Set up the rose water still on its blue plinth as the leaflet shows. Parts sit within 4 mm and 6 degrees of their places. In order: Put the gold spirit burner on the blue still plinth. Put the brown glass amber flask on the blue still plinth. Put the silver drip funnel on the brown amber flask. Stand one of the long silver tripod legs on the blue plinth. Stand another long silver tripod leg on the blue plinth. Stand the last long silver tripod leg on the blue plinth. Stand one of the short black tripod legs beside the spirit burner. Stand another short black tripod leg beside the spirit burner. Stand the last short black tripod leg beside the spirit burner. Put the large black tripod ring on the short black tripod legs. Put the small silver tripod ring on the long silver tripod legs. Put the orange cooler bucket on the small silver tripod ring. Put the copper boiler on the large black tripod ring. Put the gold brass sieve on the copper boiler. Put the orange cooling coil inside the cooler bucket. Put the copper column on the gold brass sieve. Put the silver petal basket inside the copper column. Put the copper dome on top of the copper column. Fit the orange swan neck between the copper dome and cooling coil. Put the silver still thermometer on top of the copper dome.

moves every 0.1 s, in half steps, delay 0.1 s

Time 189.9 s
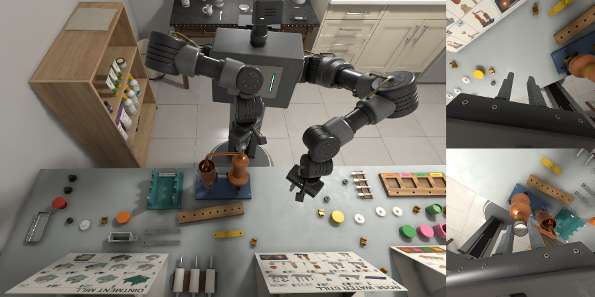C557 R521682372500600500431500428028e463599392 L572707337500600500425500566029e619613370

hold
R498508502498498500500
R498516502498494500500
R500520500
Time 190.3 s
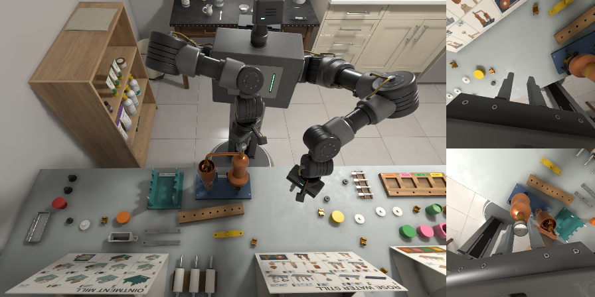C557 R521683372500600500431500427028e463599392 L572707337500600500425500566029e619613370

R502520500
R502520500
R500516502
R498510502
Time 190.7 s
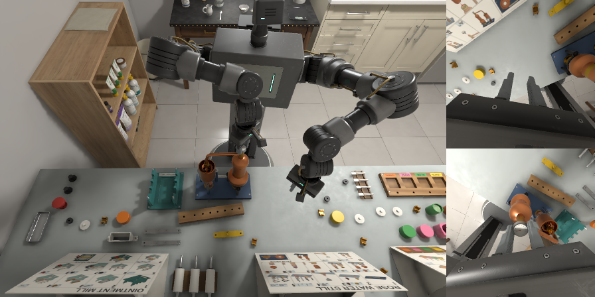C557 R521687372500600499433500426028e463601390 L572707337500600500425500566029e619613370

hold
hold
hold
R500502498500500500512
hold
